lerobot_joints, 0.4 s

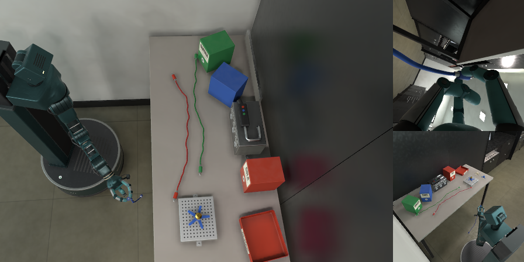R joints 45 -2 117 6 -56 -6, 461 -344 670, 77 -62 15, -12 9 99, 25, tips 0 30 106, 14 8 150, -14 8 150. Torso joints 334. Base. Camera 758 -691 2377, 0 42 -91, 99 14 7
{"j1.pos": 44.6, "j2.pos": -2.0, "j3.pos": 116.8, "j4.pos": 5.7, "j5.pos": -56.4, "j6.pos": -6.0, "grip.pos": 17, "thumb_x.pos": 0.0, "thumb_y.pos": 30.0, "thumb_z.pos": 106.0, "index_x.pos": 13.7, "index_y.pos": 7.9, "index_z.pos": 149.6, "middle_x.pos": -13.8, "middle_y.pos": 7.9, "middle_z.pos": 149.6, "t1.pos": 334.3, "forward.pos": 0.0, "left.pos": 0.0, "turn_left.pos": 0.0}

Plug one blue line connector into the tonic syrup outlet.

{"j1.pos": 44.6, "j2.pos": -2.3, "j3.pos": 116.0, "j4.pos": 5.8, "j5.pos": -55.4, "j6.pos": -6.2, "grip.pos": 6, "thumb_x.pos": 0.0, "thumb_y.pos": 29.9, "thumb_z.pos": 106.0, "index_x.pos": -2.6, "index_y.pos": -1.7, "index_z.pos": 139.2, "middle_x.pos": 2.5, "middle_y.pos": -1.6, "middle_z.pos": 139.3, "t1.pos": 377.7, "forward.pos": 0.0, "left.pos": 0.0, "turn_left.pos": 0.0}
